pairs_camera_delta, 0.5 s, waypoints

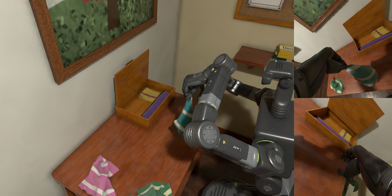R 315 -28 1387, -1 79 62, -88 -29 37, 33, tips 15 23 124, 21 71 126, 4 71 126, -12 71 121, -28 73 109. L 200 -20 1010, -8 76 64, 94 28 -21, 0, tips 12 -43 125, 19 -49 125, 3 -49 127, -12 -47 122, -28 -49 109. Camera 982, 0 -78 -62

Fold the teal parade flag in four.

R: position x=+1 y=+0 z=+0 rotation rx=-0.4 ry=+0.0 rz=+0.1 grip=+1 thumb thumb_x=+0 thumb_y=-1 thumb_z=+0 index index_x=+0 index_y=+0 index_z=+0 middle middle_x=+0 middle_y=+0 middle_z=+0 little little_x=+0 little_y=+0 little_z=+0 | L: position x=+0 y=+0 z=+0 rotation rx=+0.1 ry=-0.1 rz=-0.3 grip=+1 thumb thumb_x=+6 thumb_y=-25 thumb_z=-10 index index_x=+1 index_y=+14 index_z=-7 middle middle_x=+1 middle_y=+8 middle_z=-4 ring ring_x=+0 ring_y=+0 ring_z=+0 little little_x=+1 little_y=+0 little_z=+0
